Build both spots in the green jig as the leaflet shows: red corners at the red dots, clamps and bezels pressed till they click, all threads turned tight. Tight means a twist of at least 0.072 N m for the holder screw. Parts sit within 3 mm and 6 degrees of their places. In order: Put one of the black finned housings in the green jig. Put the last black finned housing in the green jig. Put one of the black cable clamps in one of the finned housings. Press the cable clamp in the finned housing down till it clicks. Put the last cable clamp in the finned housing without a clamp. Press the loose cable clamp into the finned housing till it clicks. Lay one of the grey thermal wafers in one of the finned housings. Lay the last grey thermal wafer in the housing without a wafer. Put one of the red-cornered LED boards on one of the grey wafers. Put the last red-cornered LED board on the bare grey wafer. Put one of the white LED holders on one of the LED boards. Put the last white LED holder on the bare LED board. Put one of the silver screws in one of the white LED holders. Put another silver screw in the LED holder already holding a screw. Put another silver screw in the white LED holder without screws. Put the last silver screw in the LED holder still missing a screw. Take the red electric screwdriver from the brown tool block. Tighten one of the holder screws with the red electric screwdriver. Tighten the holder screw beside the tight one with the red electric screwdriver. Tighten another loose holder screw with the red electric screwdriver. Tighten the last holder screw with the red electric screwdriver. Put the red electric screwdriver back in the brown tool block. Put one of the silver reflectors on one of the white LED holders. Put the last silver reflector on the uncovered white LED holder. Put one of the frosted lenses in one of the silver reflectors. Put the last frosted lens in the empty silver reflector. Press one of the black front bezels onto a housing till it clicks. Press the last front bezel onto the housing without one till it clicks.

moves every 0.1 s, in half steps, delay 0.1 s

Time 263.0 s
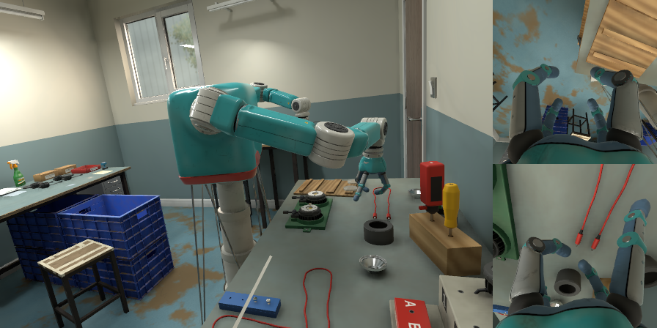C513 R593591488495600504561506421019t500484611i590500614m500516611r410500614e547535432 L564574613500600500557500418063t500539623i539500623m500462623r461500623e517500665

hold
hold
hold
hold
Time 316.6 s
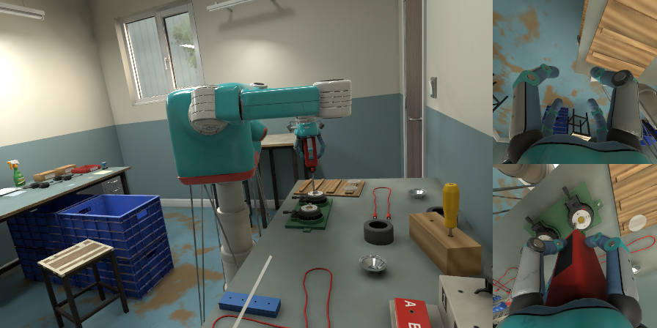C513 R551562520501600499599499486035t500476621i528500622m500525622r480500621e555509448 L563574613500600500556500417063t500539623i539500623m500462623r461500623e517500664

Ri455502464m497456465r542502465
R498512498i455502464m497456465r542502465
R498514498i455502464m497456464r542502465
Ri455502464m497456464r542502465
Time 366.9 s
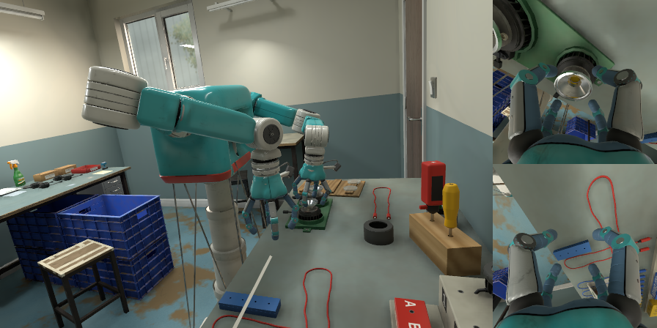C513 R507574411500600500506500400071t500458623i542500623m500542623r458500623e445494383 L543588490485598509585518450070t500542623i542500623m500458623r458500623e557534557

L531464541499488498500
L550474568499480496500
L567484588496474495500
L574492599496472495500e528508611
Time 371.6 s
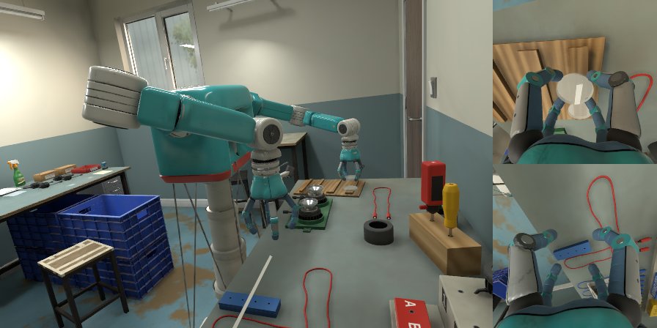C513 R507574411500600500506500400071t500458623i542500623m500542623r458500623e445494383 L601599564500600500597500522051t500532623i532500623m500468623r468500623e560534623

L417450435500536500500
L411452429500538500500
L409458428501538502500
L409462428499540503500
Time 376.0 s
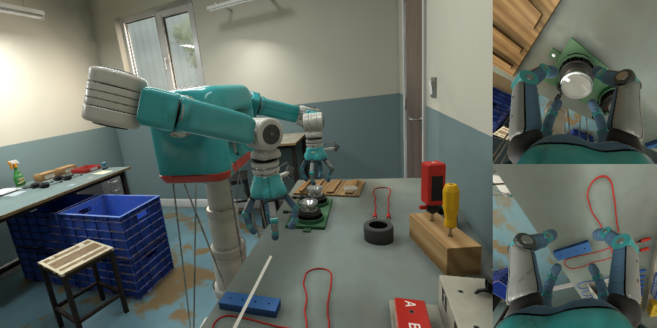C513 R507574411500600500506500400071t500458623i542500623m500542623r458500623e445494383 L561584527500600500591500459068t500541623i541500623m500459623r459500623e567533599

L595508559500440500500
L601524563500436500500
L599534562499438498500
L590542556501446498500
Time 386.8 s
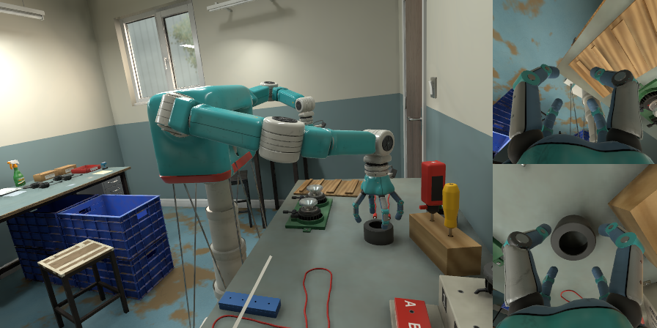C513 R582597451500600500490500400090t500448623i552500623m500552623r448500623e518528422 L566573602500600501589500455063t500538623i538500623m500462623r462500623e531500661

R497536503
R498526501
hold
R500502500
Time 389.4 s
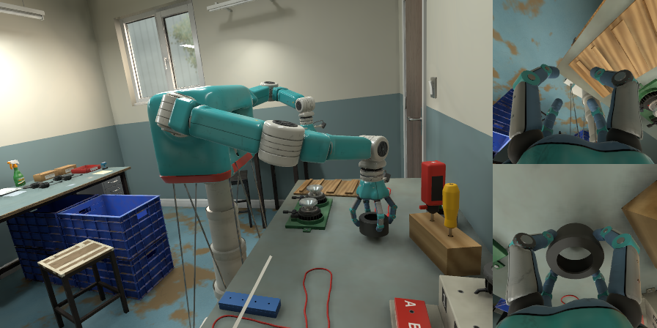C513 R579598454500600500497500400071t500458623i542500623m500542623r458500623e517529421 L566573602500600501589500455063t500538623i538500623m500462623r462500623e531500661

R428436551500460500500
R421438556501456502500
R419440556501454502500
R418444559499454502500
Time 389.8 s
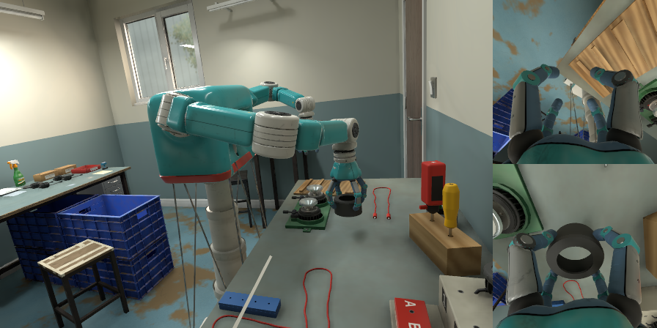C513 R561583467500600500531500405071t500458623i542500623m500542623r458500623e513521412 L566573602500600501589500455063t500538623i538500623m500462623r462500623e531500661

R418450559498454501500
R425460555501458502500
R435470547501464502500
R454486533501474502500
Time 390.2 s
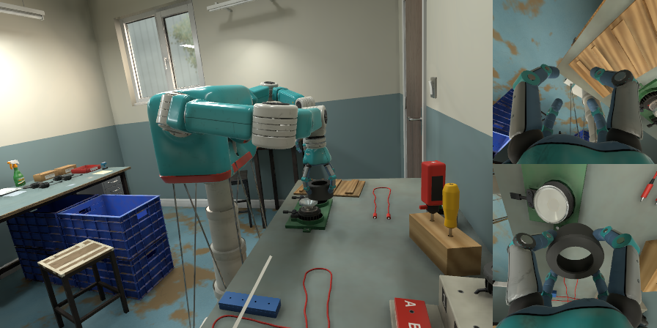C513 R546576477500600500556500417071t500458623i542500623m500542623r458500623e513517412 L566573602500600501589500455063t500538623i538500623m500462623r462500623e531500661

R473500521501484502500
R486502510500492500500
hold
hold
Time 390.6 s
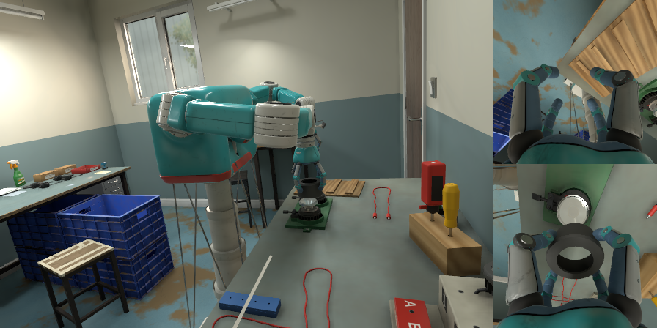C513 R541575481500600499565500424071t500458623i542500623m500542623r458500623e515517413 L566573602500600501589500455063t500538623i538500623m500462623r462500623e531500661

hold
hold
R500506513
R498514528
R498522542
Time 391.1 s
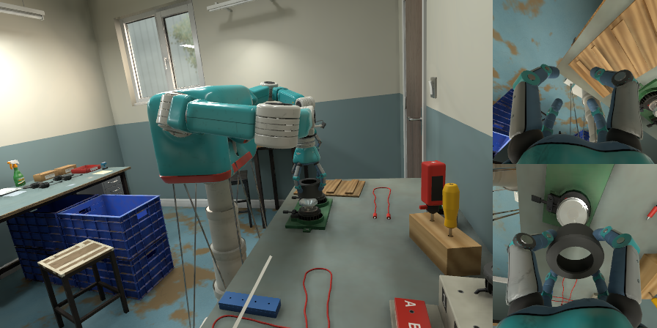C513 R541577483500600500565500424071t500458623i542500623m500542623r458500623e515518414 L566573601500600501589500455063t500538623i538500623m500462623r462500623e531500661

R499524544498500501500
R499526538
R500526527
R500528513
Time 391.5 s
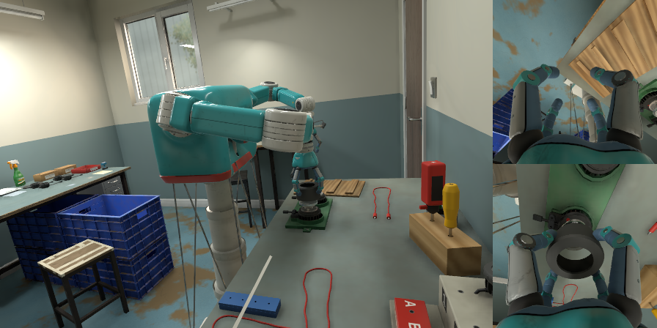C513 R541583492499600499565499424071t500458623i542500623m500542623r458500623e520523423 L566573602500600501589500455063t500538623i538500623m500462623r462500623e531500661

R499528502
R498528501
R498528501
R498528501
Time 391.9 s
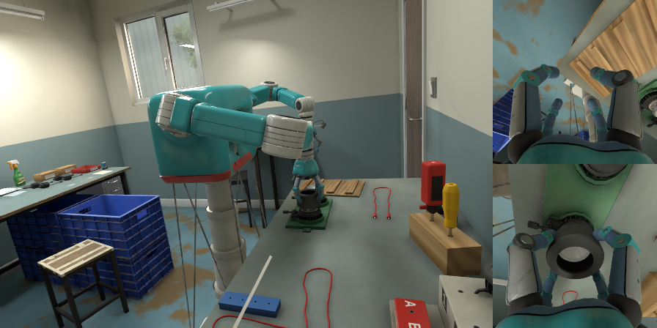C513 R541590492499600499565499424070t500458623i542500623m500542623r458500623e519526424 L566573602500600501589500455063t500538623i538500623m500462623r462500623e531500661

R498524501
R498512501
hold
hold
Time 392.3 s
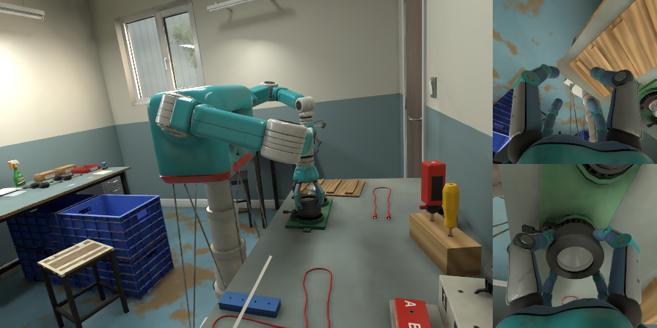C513 R541594492500600499565499424070t500459623i542500623m500542623r458500623e519528425 L566573602500600501589500455063t500538623i538500623m500462623r462500623e531500661

R498498501
R498502501
R498508501
R498512501
R498514501
R498518501
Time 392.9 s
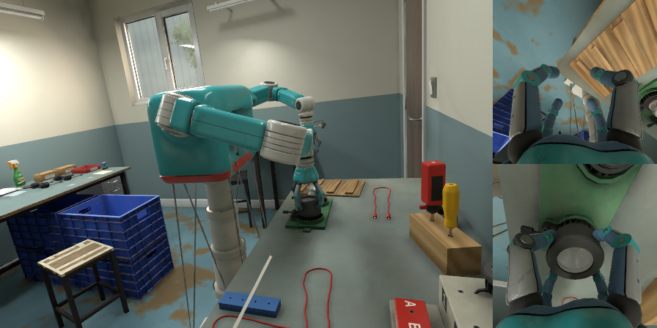C513 R541594492500600499565499424070t500459622i542500622m500542623r458500623e519529425 L566573602500600501589500455063t500538623i538500623m500462623r462500623e531500661

R498522501 L500498500
R498524501
hold
hold
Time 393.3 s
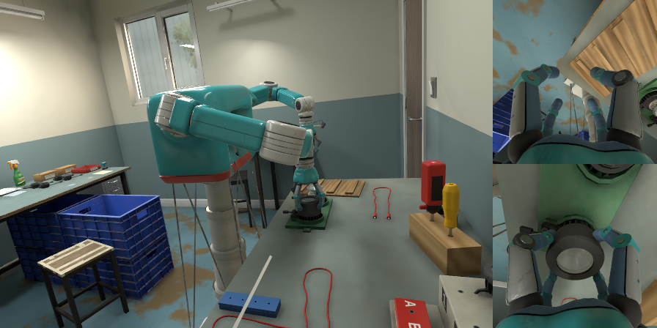C513 R541595492500600499565499424070t500459622i542500622m500543622r458500622e518529425 L566573602500600501589500455063t500538623i538500623m500462623r462500623e531500661

R500502500
R498506501499500504500t500522494i469500491m500467490r533500490
Rt500508499i488500499m500488499r512500499
Rt500499500i501500500m500501500r499500500
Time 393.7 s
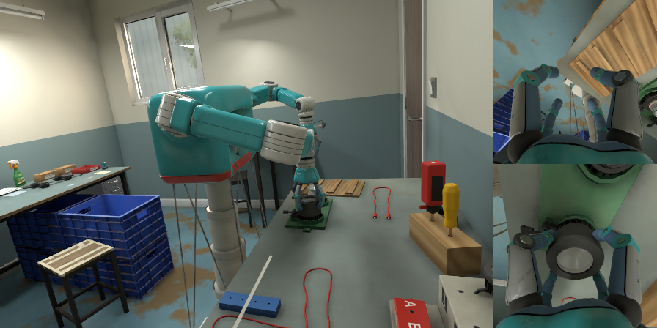C513 R541595492499600499565500424071t500458622i542500622m500543622r458500623e519529425 L566573602500600501589500455063t500538623i538500623m500462623r462500623e531500661

Rt500498500i502500500m500502500r498500500
Rt500497500i503500500m500503500r497500500
Rt500496500i503500500m500503500r497500500
Rt500492500i508500500m500508500r492500500
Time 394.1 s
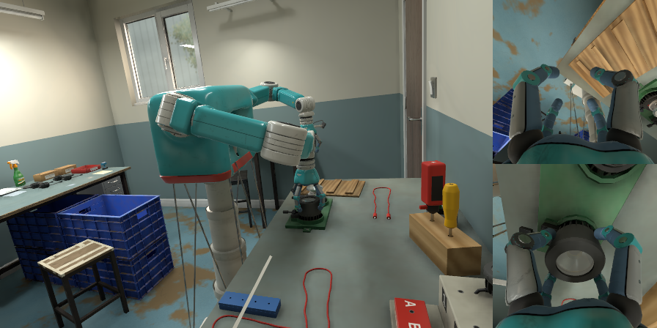C513 R541596492498600499565500424078t500455622i545500622m500546623r454500623e519530425 L566573601500600501589500455063t500538623i538500623m500462623r462500623e531500661

Rm500506500r494500500
Ri505500500
Rt500499501i502500501
Rt500500501
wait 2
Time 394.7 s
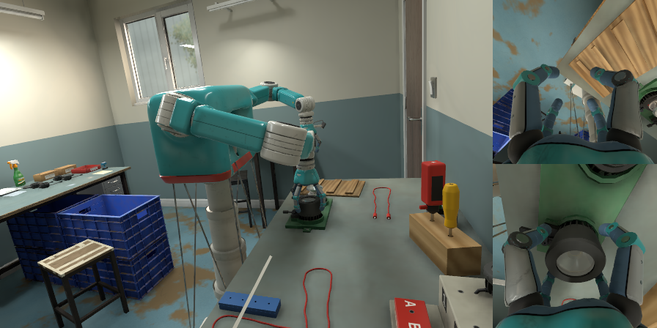C513 R541596492498600499565500424090t500448623i552500623m500552623r449500623e519530425 L566573602500600501589500455063t500538623i538500623m500462623r462500623e531500661

hold
R500484500
R500468500
R498452501
R498444501
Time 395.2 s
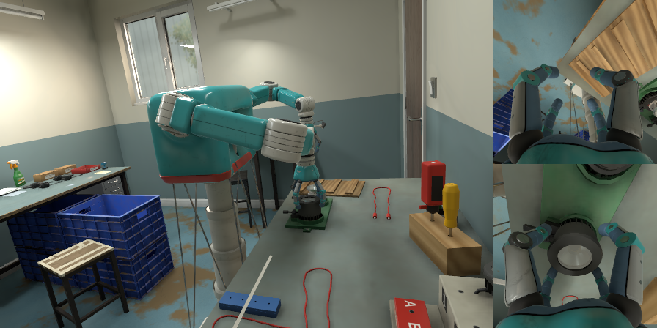C513 R541590492498600499565500424090t500449623i552500623m500552623r449500623e519526424 L566573602500600501589500455063t500538623i538500623m500462623r462500623e531500661

R500452500
R500466500
R498482501
R498492501
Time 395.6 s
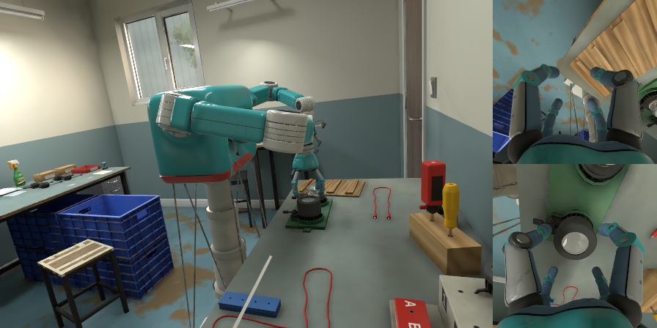C513 R541583492498600499565500424090t500449623i552500623m500552623r449500623e520522424 L566573602500600501589500455063t500538623i538500623m500462623r462500623e531500661

hold
hold
hold
B500500506
B500500516
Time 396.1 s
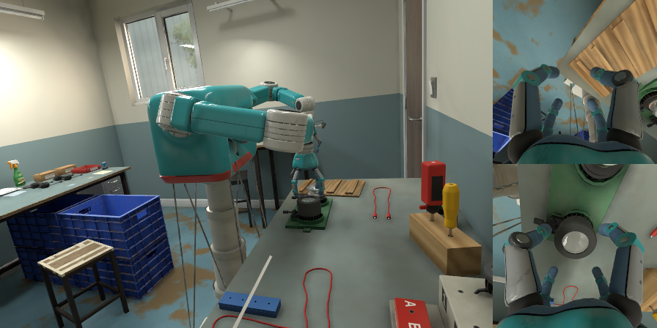C513 R541583492498600499566500424090t500449623i552500623m500552623r449500623e520522424 L566573602500600501589500455063t500538623i538500623m500462623r462500623e530500662

B499500528
L495498504 B499501539
B499502549
R500498502 B499503558
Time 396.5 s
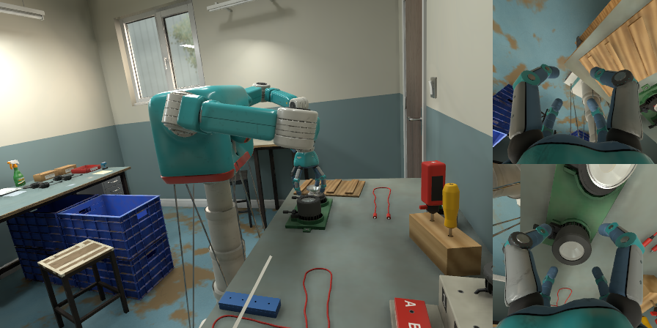C513 R543583498498600499572500430090t500449623i552500623m500552623r449500623e527522427 L558573610500600501593500463063t500538623i538500623m500462623r462500623e521500665

B499505566
B499506571
L498496500 B499509575
B498511577
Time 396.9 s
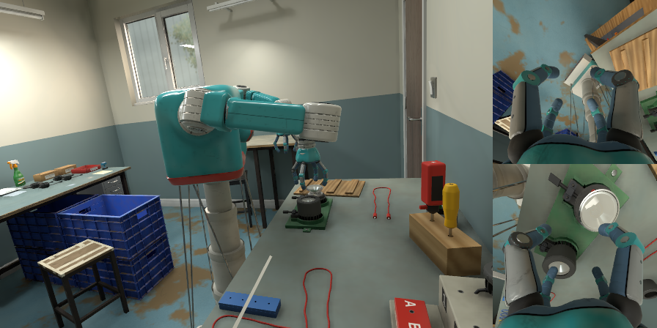C513 R547583513499600498584500445090t500449623i552500623m500552623r449500623e544522439 L540573625500600501598500482063t500538623i538500623m500462623r462500623e494500672

R500498502 L498498502 B499513580
L498498500500498500500 B500516582
B501518577
B501520573
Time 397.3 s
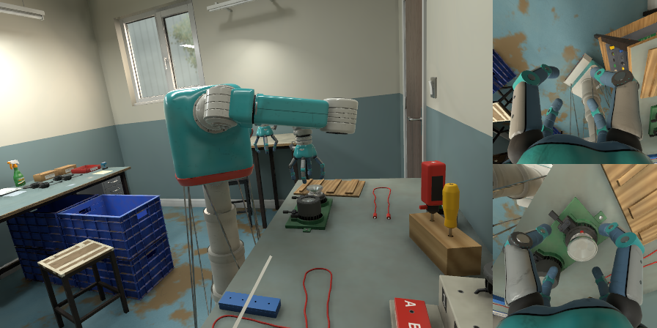C513 R547583533499600498595500469090t500449623i552500623m500552623r449500623e565522463 L512573639500600501600500508063t500538623i538500623m500462623r462500623e451500672

B502522565
B502524555
B502526543
B502528534
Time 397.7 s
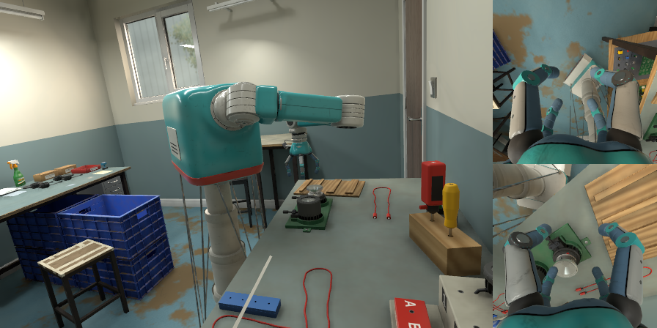C513 R546583547500600498599500487090t500449623i552500623m500552623r449500623e576522482 L492573645500600501596500526063t500538623i538500623m500462623r462500623e426500666

B501529525
R501498498 L500498500500502500500 B500530513
L501496498
hold
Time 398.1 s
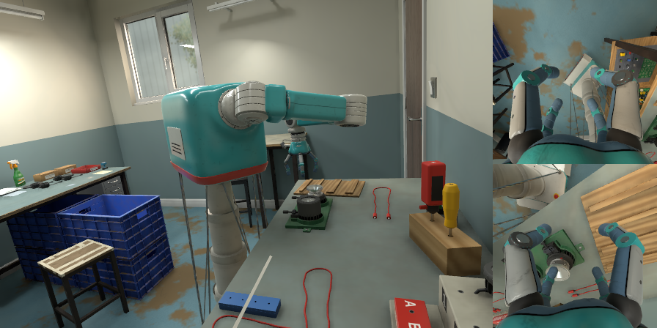C513 R546583550499600498600500491090t500449623i552500623m500552623r449500623e578522486 L488573646499600500595501530063t500538623i538500623m500462623r462500623e420500664

hold
L500498500
hold
hold
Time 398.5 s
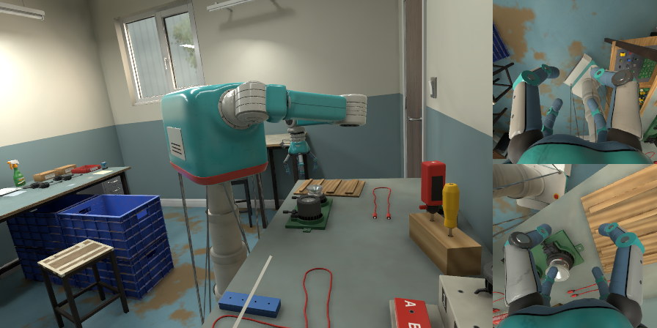C513 R546583550500600498600500491090t500449623i552500623m500552623r449500623e578522487 L487573646499600500595500530063t500538623i538500623m500462623r462500623e420500664

hold
hold
hold
R501498498t500499500r499500500 B500500500
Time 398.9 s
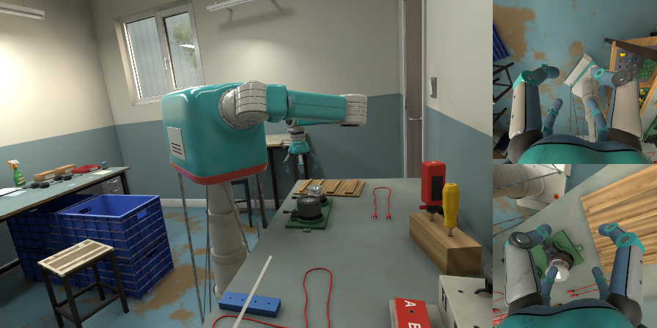C513 R546583550500600498600500492090t500449623i552500623m500552623r449500623e579522487 L487573646499600501595500530063t500538623i538500623m500462623r462500623e420500664

R507498490500504500500
R517498480500506500500
R538500457500514500500
R554500438500520500500
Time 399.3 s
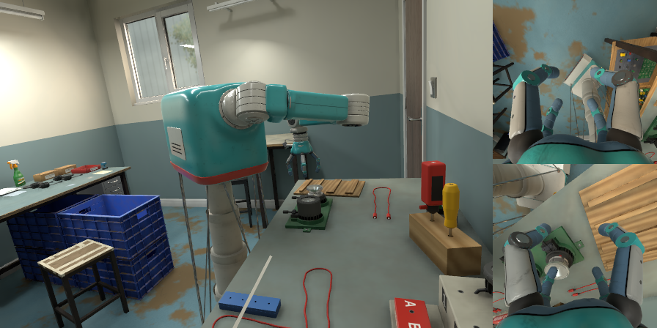C513 R549583547500600498599500488091t500448623i552500623m500552623r448500623e579522484 L487573646499600500595500531063t500538623i538500623m500462623r462500623e420500664

R570500421500526500500
R581500409500530500500
R586500403501532498500
R586498403501532498500
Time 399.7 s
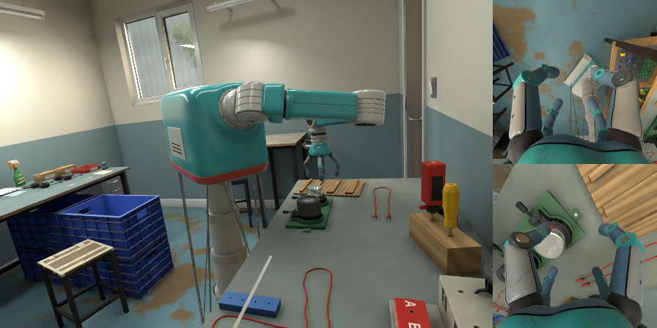C513 R565584530499600498595500468091t500448623i552500623m500552623r448500623e582520464 L487573646499600500595500531063t500538623i538500623m500462623r462500623e420500664

R585498405500530500500
R587498405500530500500
R587498405500532500500
R586498403500532500500
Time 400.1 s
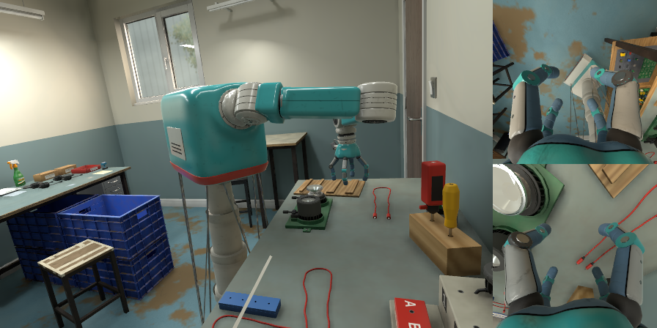C513 R584584510499600499585500447091t500448623i552500623m500552623r448500623e579515441 L487573646499600500595500531063t500538623i538500623m500462623r462500623e420500664

R585498405501532498500
R585498405501532498500
R585500405500532500500
R587504405500532500500
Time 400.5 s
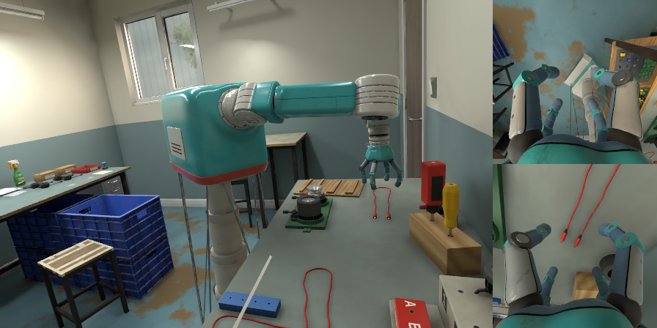C513 R604584489499600500569500428091t500448623i552500623m500552623r448500623e574511427 L487573646499600500595500531063t500538623i538500623m500462623r462500623e420500664

R586508407499532497500
R584512408499530497500
R575520415501528498500
R564528428500524500500
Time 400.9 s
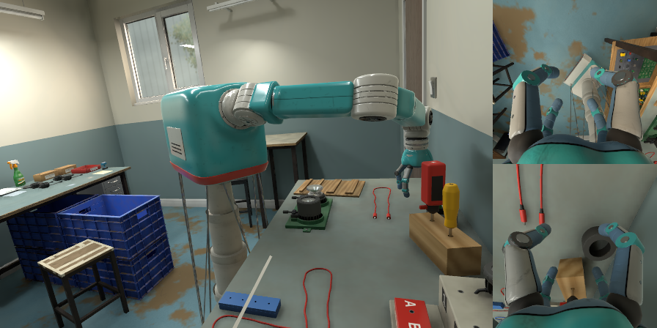C513 R623587469500600500551500414091t500448623i552500623m500552623r448500623e571511422 L487573646499600500595500531063t500538623i538500623m500462623r462500623e420500664

R542532454498514499500
R520528479499506497500
R506516492
hold
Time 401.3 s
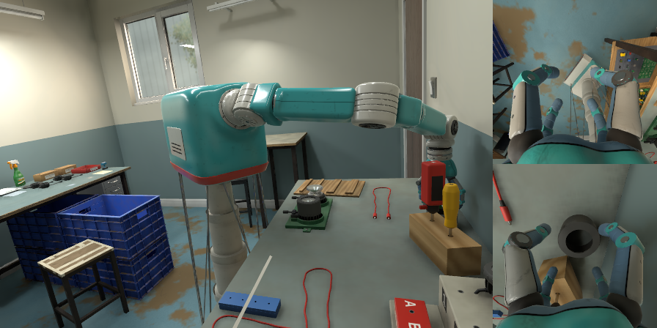C513 R631593460500600500542500409091t500448623i552500623m500552623r448500623e572515424 L487573646499600500595500531063t500538623i538500623m500462623r462500623e420500664

hold
hold
hold
R504508502500502500500
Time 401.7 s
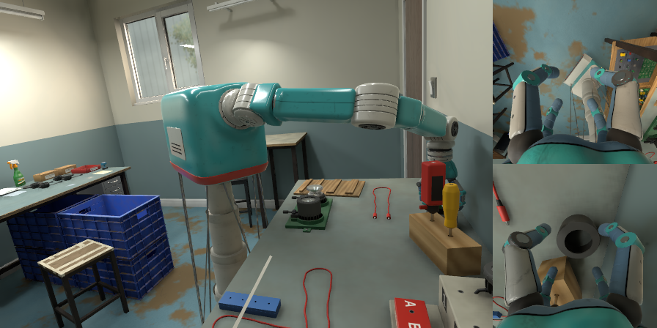C513 R631594460500600500542500409091t500448623i552500623m500552623r448500623e572516425 L487573646499600501595500531063t500538623i538500623m500462623r462500623e420500664

R508522502
R506536501
R504540500
R500536500
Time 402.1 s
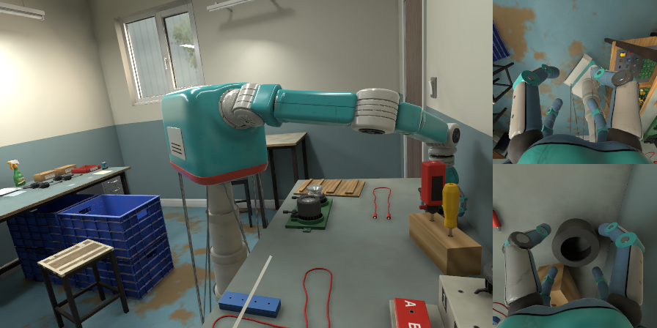C513 R632601461500600500541500409091t500448623i552500623m500552623r448500623e573520428 L487573646499600500595500531063t500538623i538500623m500462623r462500623e420500664

R498526499
R498512499
R500502500
hold
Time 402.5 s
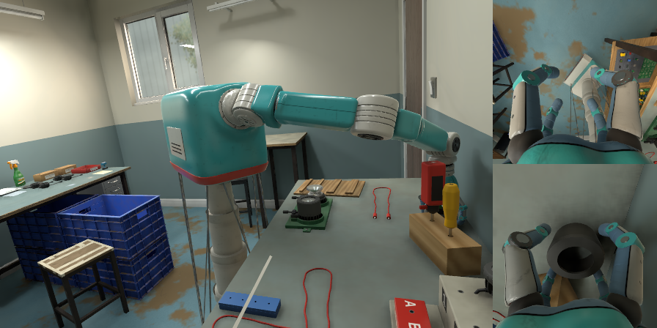C513 R632605460500600500541500409091t500448623i552500623m500552623r448500623e573523429 L487573646499600501595500531063t500538623i538500623m500462623r462500623e420500664

hold
Rt500504500i497500500m500495501r505500500
Rt500505500i496500500m500494501
Rr505500500
